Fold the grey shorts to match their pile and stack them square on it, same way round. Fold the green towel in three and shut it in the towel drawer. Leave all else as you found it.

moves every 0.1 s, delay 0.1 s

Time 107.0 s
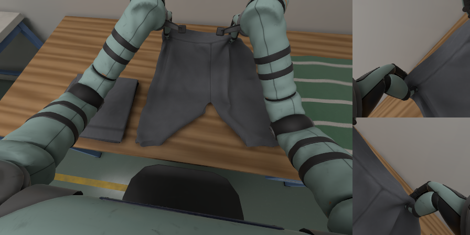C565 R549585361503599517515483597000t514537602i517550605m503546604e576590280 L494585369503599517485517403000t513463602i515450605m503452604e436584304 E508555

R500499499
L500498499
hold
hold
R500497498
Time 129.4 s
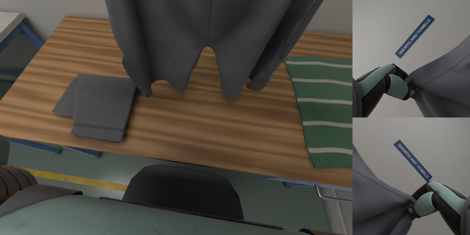C565 R553500322509577563512436576000t512538602i514551605m504550605e610519275 L478500335510577563488564424000t513463602i515450605m504452604e411521306 E508555

hold
hold
hold
hold
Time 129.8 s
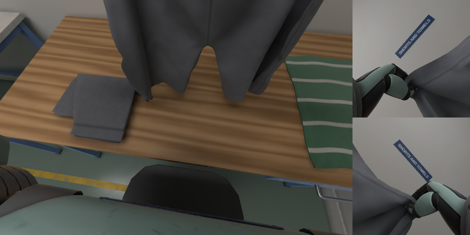C565 R553500323509577563512436576000t512538602i514551605m504550605e610519275 L478500335510577563488564424000t513463602i515450605m504452604e411521306 E508555

hold
hold
hold
hold
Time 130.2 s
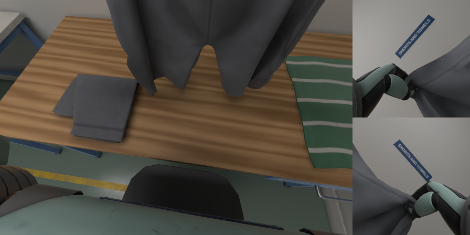C565 R553500323509577563512436576000t512538602i514551605m504550605e610519275 L478500335510577563488564424000t513463602i515450605m504452604e411521306 E508555

hold
B499499500
B494494500
B485485500
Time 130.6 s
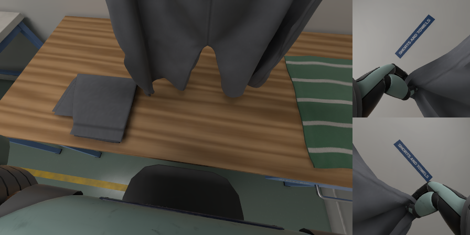C565 R553500322509577563511436576000t512538602i514551605m504550605e610519275 L478500334510577563488563424000t513463602i515450605m504452604e412521306 E508555

B475477500
B467470500
B460464499
B457460499
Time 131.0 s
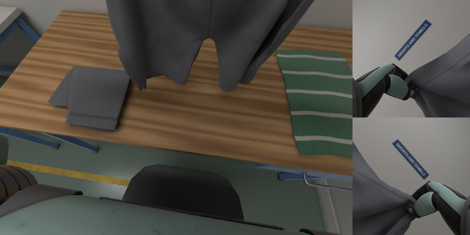C565 R553500321510577563511436576000t512538602i514551605m504550605e609519276 L479500334510577563488564424000t513463602i515450605m504452604e410520307 E508555

B456459499
R499500502 B457460500
L499500501 B460464500
B466469499
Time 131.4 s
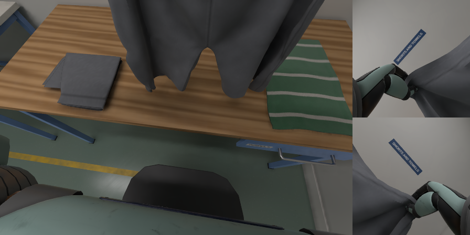C565 R553500323509577564512436576000t512538602i514551605m504550605e608519278 L478500335509577563488564424000t513463602i515450605m504452604e409521309 E508555

B473475499
B482483500
B491492500
hold
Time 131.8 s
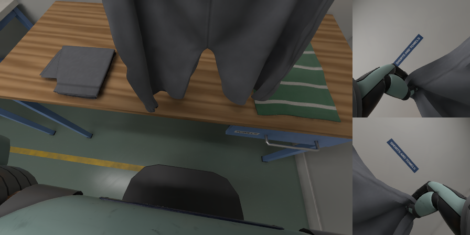C565 R553500323509577564512436576000t512538602i514551605m504550605e608520278 L478500335509577563488564424000t513463602i515450605m504452604e410522309 E508555

hold
hold
hold
hold
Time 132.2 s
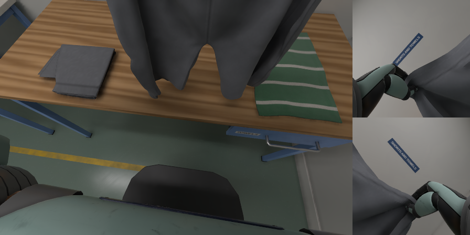C565 R553500323510577563512436576000t512538602i514551605m504550605e610519274 L478500334510577563488563424000t513463602i515450605m504452604e412521305 E508555

hold
hold
hold
hold
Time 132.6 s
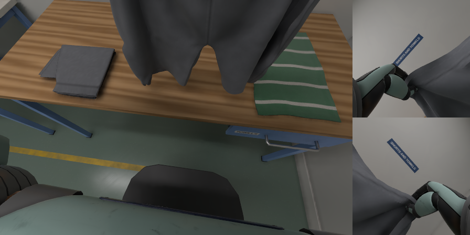C565 R553500323509577564512436576000t512538602i514551605m504550605e610519275 L478500334509577563488564424000t513463602i515450605m504452604e411521306 E508555

hold
R500498497
hold
hold
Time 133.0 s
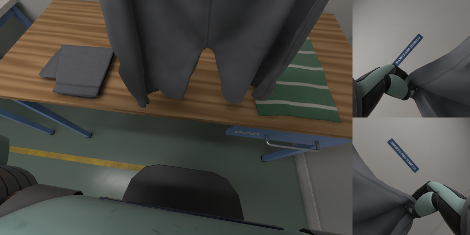C565 R553500322509577564512436576000t512538602i514551605m504550605e610519275 L478500334510577563488564424000t513463602i515450605m504452604e411521306 E508555

hold
hold
hold
hold
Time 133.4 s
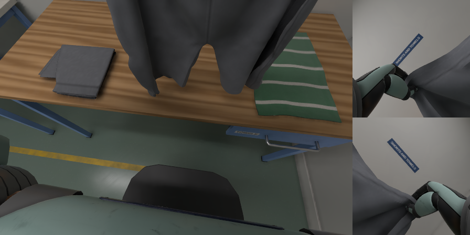C565 R553500323509577563512436576000t512538602i514551605m504550605e610519275 L478500334510577563488564424000t513463602i515450605m504452604e411521306 E508555

hold
hold
hold
hold
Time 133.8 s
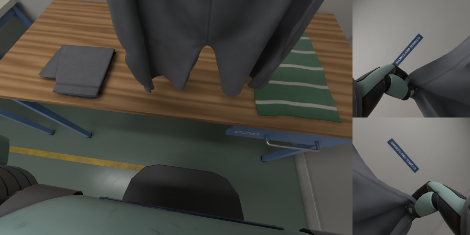C565 R553500322509577564512436576000t512538602i514551605m504550605e610519275 L478500334510577563488564424000t513463602i515450605m504452604e411521306 E508555

hold
hold
hold
hold
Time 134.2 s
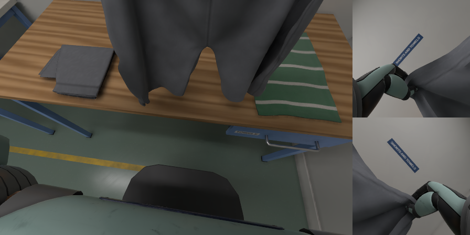C565 R553500322509577563512436576000t512538602i514551605m504550605e610519275 L478500334510577563488564424000t513463602i515450605m504452604e411521306 E508555

hold
hold
hold
hold
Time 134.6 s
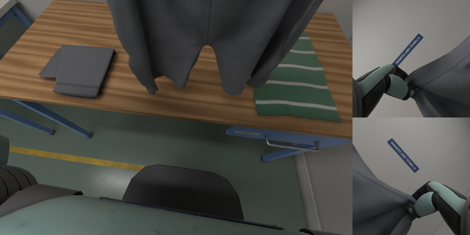C565 R553500322509577563512436576000t512538602i514551605m504550605e610519275 L478500334510577563488564424000t513463602i515450605m504452604e411521306 E508555

hold
hold
hold
hold
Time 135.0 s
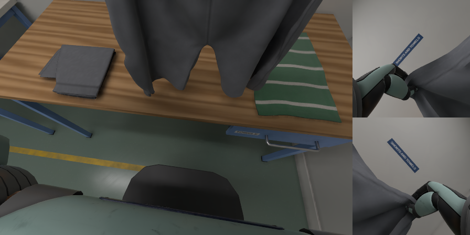C565 R553500322509577563512436576000t512538602i514551605m504550605e610519275 L478500334510577563488564424000t513463602i515450605m504452604e411521306 E508555

hold
hold
hold
hold
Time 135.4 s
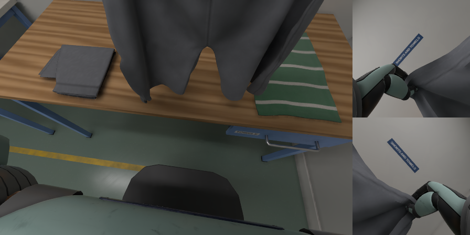C565 R553500322509577563512436576000t512538602i514551605m504550605e610519275 L478500334510577563488564424000t513463602i515450605m504452604e411521306 E508555

hold
hold
hold
hold
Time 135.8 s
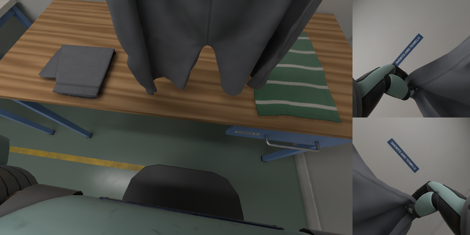C565 R553500322509577563512436576000t512538602i514551605m504550605e610519275 L478500334510577563488564424000t513463602i515450605m504452604e411521306 E508555

hold
hold
hold
hold
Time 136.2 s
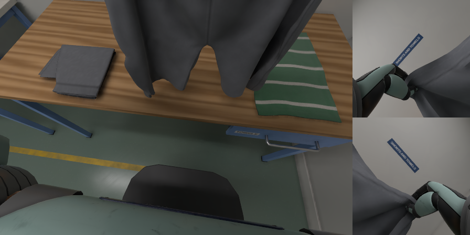C565 R553500322509577563512436576000t512538602i514551605m504550605e610519275 L478500334510577563488564424000t513463602i515450605m504452604e411521306 E508555

hold
hold
hold
hold
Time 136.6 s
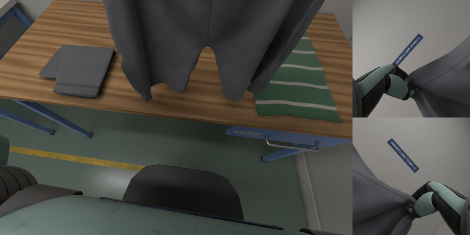C565 R553500322509577563512436576000t512538602i514551605m504550605e610519275 L478500334510577563488564424000t513463602i515450605m504452604e411521306 E508555

hold
hold
hold
hold
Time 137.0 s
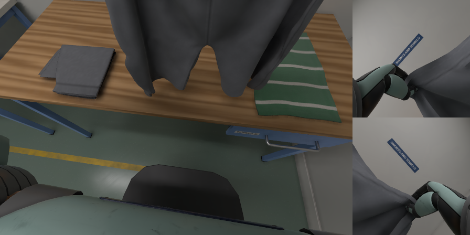C565 R553500322509577563512436576000t512538602i514551605m504550605e610519275 L478500334510577563488564424000t513463602i515450605m504452604e411521306 E508555

hold
hold
hold
hold
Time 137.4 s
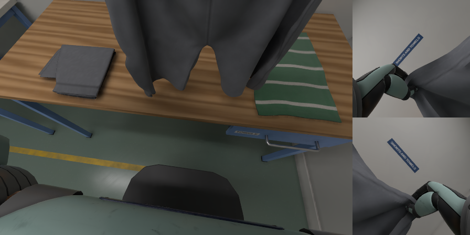C565 R553500322509577563512436576000t512538602i514551605m504550605e610519275 L478500334510577563488564424000t513463602i515450605m504452604e411521306 E508555

hold
hold
hold
hold
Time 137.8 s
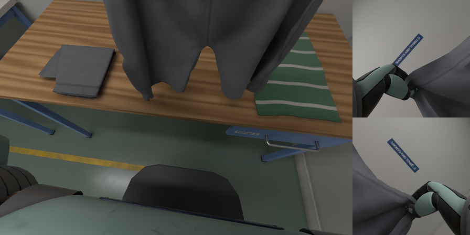C565 R553500322509577563512436576000t512538602i514551605m504550605e610519275 L478500334510577563488564424000t513463602i515450605m504452604e411521306 E508555

hold
hold
hold
hold
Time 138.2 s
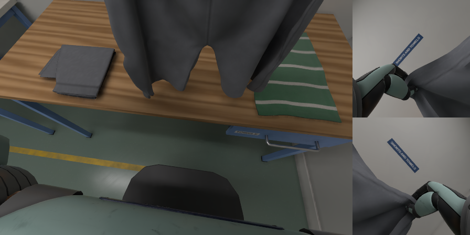C565 R553500322509577563512436576000t512538602i514551605m504550605e610519275 L478500334510577563488564424000t513463602i515450605m504452604e411521306 E508555

hold
hold
hold
hold
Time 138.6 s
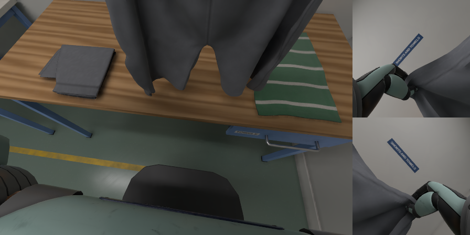C565 R553500322509577563512436576000t512538602i514551605m504550605e610519275 L478500334510577563488564424000t513463602i515450605m504452604e411521306 E508555

hold
hold
hold
hold
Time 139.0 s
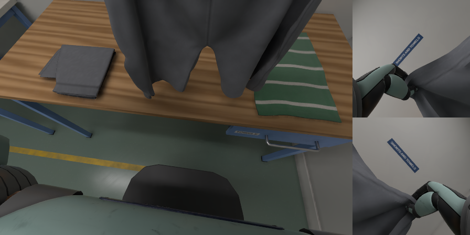C565 R553500322509577563512436576000t512538602i514551605m504550605e610519275 L478500334510577563488564424000t513463602i515450605m504452604e411521306 E508555

hold
hold
hold
hold
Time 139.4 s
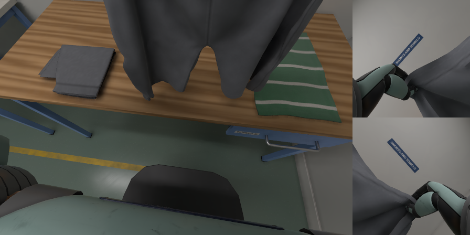C565 R553500322509577563512436576000t512538602i514551605m504550605e610519275 L478500334510577563488564424000t513463602i515450605m504452604e411521306 E508555

hold
hold
hold
hold
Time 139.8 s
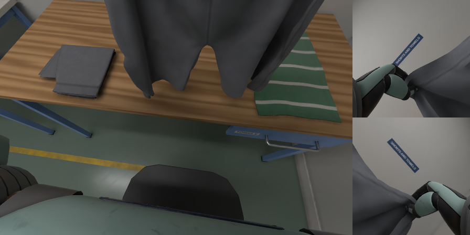C565 R553500322509577563512436576000t512538602i514551605m504550605e610519275 L478500334510577563488564424000t513463602i515450605m504452604e411521306 E508555

hold
hold
hold
hold
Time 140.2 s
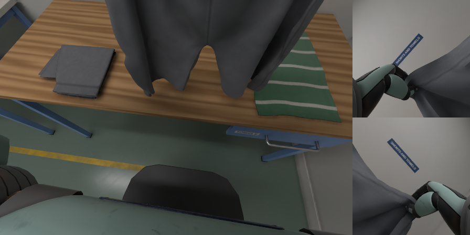C565 R553500322509577563512436576000t512538602i514551605m504550605e610519275 L478500334510577563488564424000t513463602i515450605m504452604e411521306 E508555

hold
hold
hold
hold
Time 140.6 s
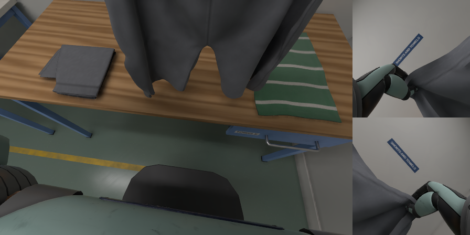C565 R553500322509577563512436576000t512538602i514551605m504550605e610519275 L478500334510577563488564424000t513463602i515450605m504452604e411521306 E508555

hold
hold
hold
hold
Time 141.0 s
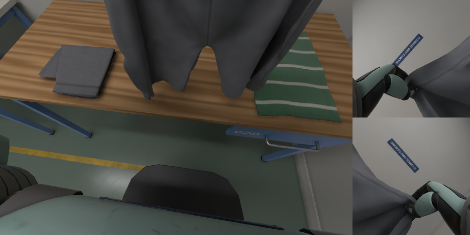C565 R553500322509577563512436576000t512538602i514551605m504550605e610519275 L478500334510577563488564424000t513463602i515450605m504452604e411521306 E508555

hold
hold
hold
hold
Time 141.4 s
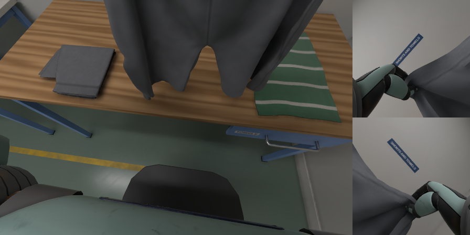C565 R553500322509577563512436576000t512538602i514551605m504550605e610519275 L478500334510577563488564424000t513463602i515450605m504452604e411521306 E508555

hold
hold
hold
hold
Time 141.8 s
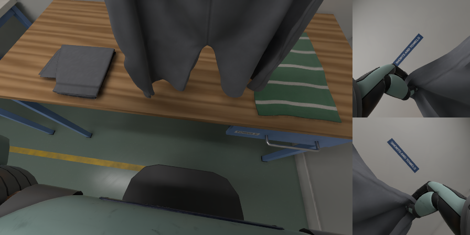C565 R553500322509577563512436576000t512538602i514551605m504550605e610519275 L478500334510577563488564424000t513463602i515450605m504452604e411521306 E508555

hold
hold
hold
hold
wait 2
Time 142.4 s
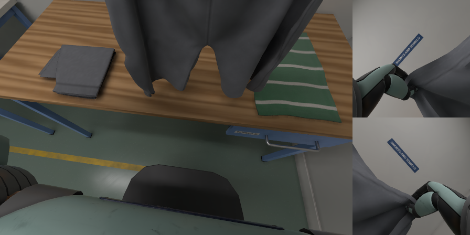C565 R553500322509577563512436576000t512538602i514551605m504550605e610519275 L478500334510577563488564424000t513463602i515450605m504452604e411521306 E508555

hold
hold
hold
hold
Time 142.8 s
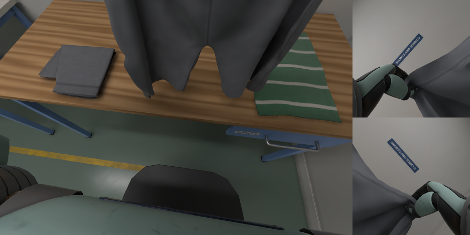C565 R553500322509577563512436576000t512538602i514551605m504550605e610519275 L478500334510577563488564424000t513463602i515450605m504452604e411521306 E508555

hold
hold
hold
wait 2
R492498484496496500500 L491499483496504501500
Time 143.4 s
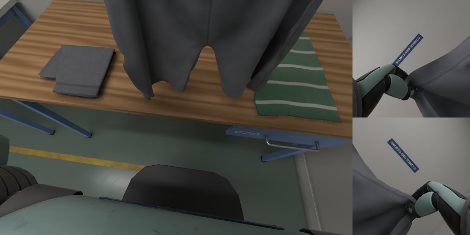C565 R553500322509577563512436576000t512538602i514551605m504550605e610519275 L478500334510577563488564424000t513463602i515450605m504452604e411521306 E508555

R484498469492491499500 L483499469493509503500
R481498463491490499500 L480498463492510503500
R481499465491490499500e498484492 L480499465491510503500e478497483
R483501469490490499500e497488496 L482501469491510504500e481501485
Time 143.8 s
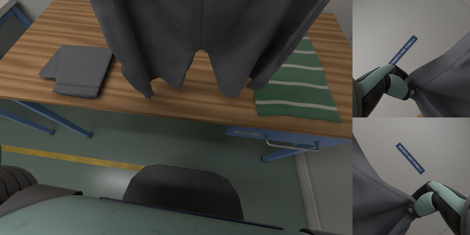C565 R548500314505581558504442581000t512537602i514551605m504550605e610512270 L474500326512581557480558421000t514463602i515450605m504452604e402518299 E508555

R485503474490490499500 L484503473490510504500e483502486
R486503477490490499500t504523487 L485503476490510504500e482504486
R487503478490490499500 L486503478490510503500t503476487e486505488
R488503480490490500500 L488503481491510503500e489506491
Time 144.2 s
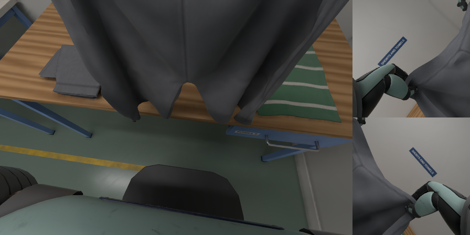C565 R540502300498590544489456589000t512537602i514551605m504550605e609507269 L465502312515590542463544418000t514463602i515450605m504452604e394518293 E508555

R490505485490490500500 L489504484491510504500
R492506491490490499500 L491505490491510504500
R493507495491491499500 L493507495491509503500i502521490
R494509498493494499500 L494510498493506503500
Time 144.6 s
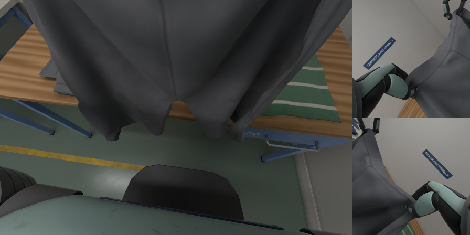C565 R535505294493595530475470592000t513537602i514551605m504549605e608507271 L460505305516595527448531420000t514463602i514450605m504452604e390521290 E508555

R495513500495498499500 L495514500495502503500
R495519500496500499500 L495519500496500503500m500508496e495515500
R495524499496500499500 L495523500497500503500t501476486e495518501
R495527500496500499500 L496527500497500503500
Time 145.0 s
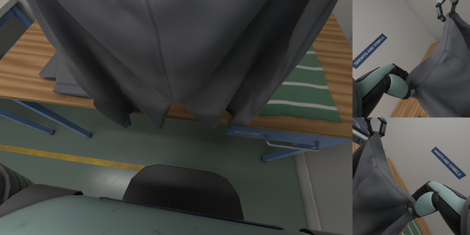C565 R532511293493597522469477592000t513537602i514551605m504549604e607509273 L458511305514597518443523421000t516463603i517450605m504453604e387527288 E508555

R496529501496500499500e498518511 L496529501497500502500e496525500
R497531501496500499500 L497530501497499502500e497526501
R497531501497500499500m500491496 L498531501496499503500e497525500
R498528501496500498500 L499529501496500503500e499523500
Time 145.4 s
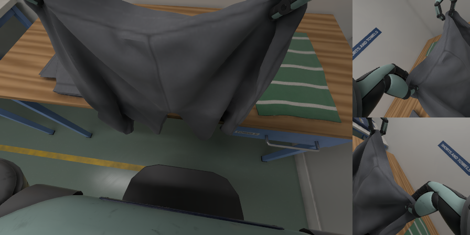C565 R530526294495599515469484594000t513537602i514550605m504549604e607517277 L455526306510599513443517420000t516463603i517450605m503454603e385537288 E508555

R500525501496500498500 L500525501497500503500e500521501
R501523502498501499500m501491496 L500522502498499502500
R501521504499503500500 L501520504499497501500
R501519507499504500500 L502519507499496500500
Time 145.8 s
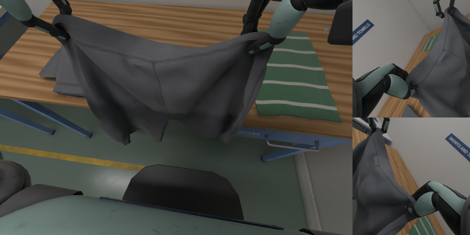C565 R529537295497599510469489594000t513537602i513550605m503548604e607524280 L455537307506599509442511419000t516463603i517450605m503454603e384547287 E508555

R502519509500504500500 L502519509499496500500e506521504
R503519512500504500500 L502518512500496501500
R503517513500504500500 L503516513500497501500
R502509508500502500500 L502509508500498500500
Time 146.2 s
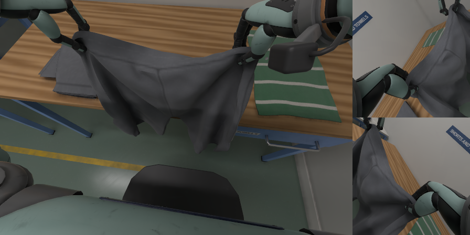C565 R530548300498600509475490596000t513537602i514550605m503548604e607531281 L455548311505600508448510415000t516463603i517450605m503455603e386555288 E508555

Re498508502
L500498498
R500498498
hold
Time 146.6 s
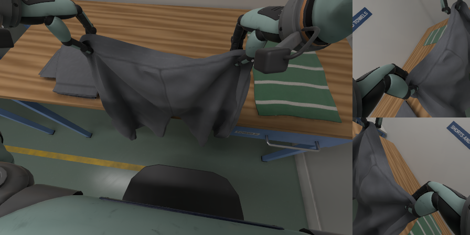C565 R531551302498600509477490597000t513537602i514550605m503548604e607535282 L456551314505600508449509414000t516463603i517450605m503455603e387559288 E508555

hold
L502499500
hold
L501498499
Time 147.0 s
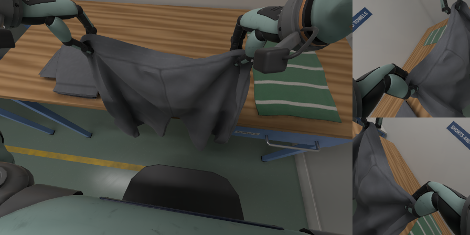C565 R530551303498600509477490597000t513537602i514550605m503548604e607535282 L456551314505600508449509414000t516463603i517450605m503455603e387559289 E508555

hold
hold
hold
hold
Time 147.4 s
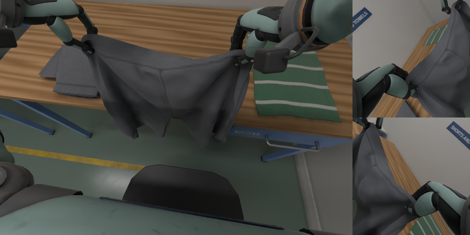C565 R530551303498600509477490597000t513537602i514550605m503548604e607535282 L456551314505600508449509414000t516463603i517450605m503455603e387559289 E508555

hold
R501499500 L501499500
R502506507500502500500 L502506507500498500500
R503514515500503500500 L502514516500497501500e511520506
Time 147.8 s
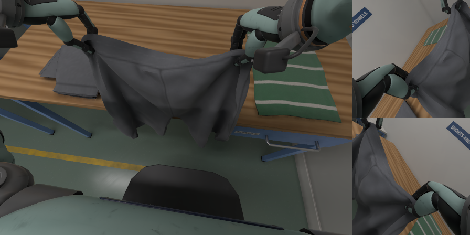C565 R531551303498600509477490597000t513537602i514550605m503548604e607535282 L456551314505600508449509414000t516463603i517450605m503455603e387559289 E508555

R503517520499504500500 L503517521500496501500e515525507
R504517523499504500500 L504516522500496500500e516525506
R504516522500504500500 L504515521500496500500e517524505
R504516522501504500500 L504516522500496500500e519525505
